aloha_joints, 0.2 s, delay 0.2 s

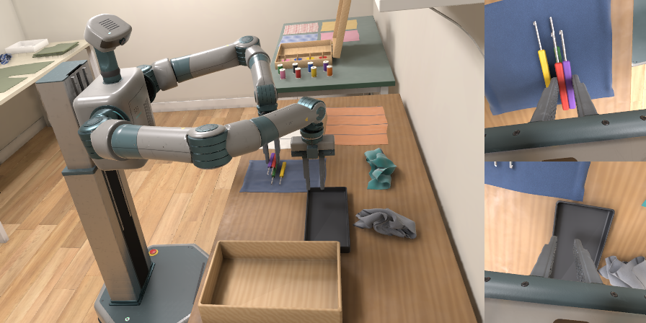R joints 98 30 -100 77 98 -85 -41, 715 -208 84, 0 0 -100, 100 -6 0, 32. L joints 98 20 -103 103 95 -79 -15, 566 37 42, -1 0 -100, -99 10 1, 27. Torso joints 605. Base. Camera 711 -1421 895, -15 85 -50, 99 10 -13
[1.703, 0.356, -1.794, 1.797, 1.655, -1.372, -0.255, 0.21, 1.708, 0.530, -1.746, 1.350, 1.708, -1.488, -0.711, 0.25, 0.605, 0.000, 0.000, 0.000]

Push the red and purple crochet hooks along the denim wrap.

[1.681, 0.272, -1.788, 1.562, 1.680, -1.376, -0.382, 0.18, 1.707, 0.531, -1.746, 1.351, 1.707, -1.487, -0.711, 0.25, 0.606, 0.000, 0.000, 0.000]
